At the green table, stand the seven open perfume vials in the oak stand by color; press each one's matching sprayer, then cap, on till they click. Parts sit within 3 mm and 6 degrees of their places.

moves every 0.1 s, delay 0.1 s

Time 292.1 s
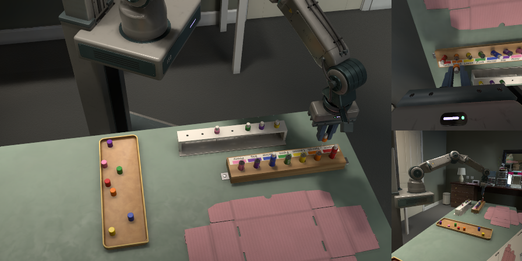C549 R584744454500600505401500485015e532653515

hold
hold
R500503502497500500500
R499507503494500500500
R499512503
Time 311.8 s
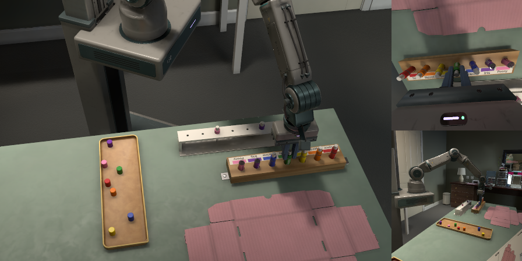C549 R562760449501600499401501485015e528648513

hold
R500500500500500500513
hold
hold
R499493501
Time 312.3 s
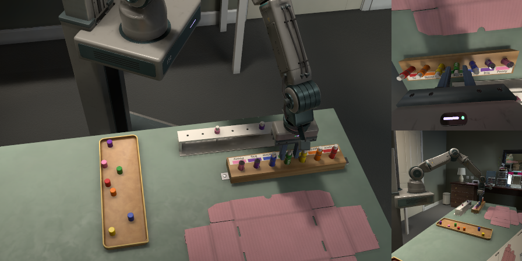C549 R562760449501600499401501485028e528648513

R498483503
R494473511
R488469521
R481474532
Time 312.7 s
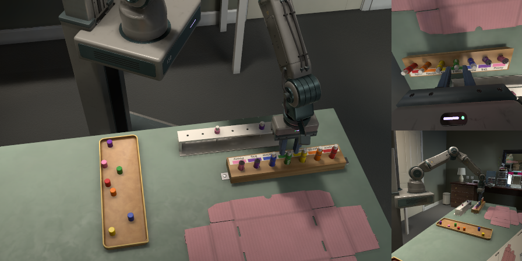C549 R560752452501600499401501485028e525640517

R476485540
R475497544501499501500
R475503544
R479509536500500501500
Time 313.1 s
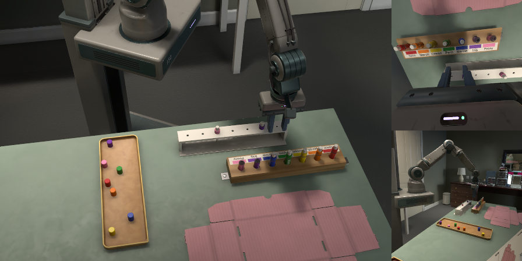C549 R551747468501600500401501485028e520628527

R485514525
R492514513
R497508505
hold
